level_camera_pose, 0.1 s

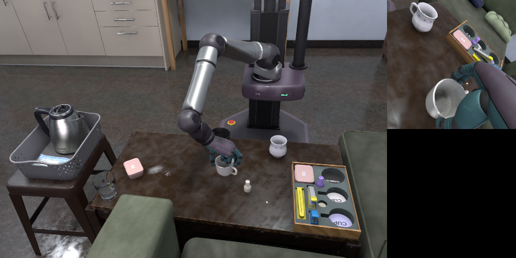R 45 795 863, -1 100 0, 100 1 -1, 63, tips 15 9 124, 24 86 126, 6 86 125, -10 41 57, -22 41 51. Base. Camera 908, -5 59 81, 100 9 0
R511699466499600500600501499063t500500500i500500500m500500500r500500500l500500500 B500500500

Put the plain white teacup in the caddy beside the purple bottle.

R519695464500600500598500478048t500514499i499493500m500493499r499501499l500500499
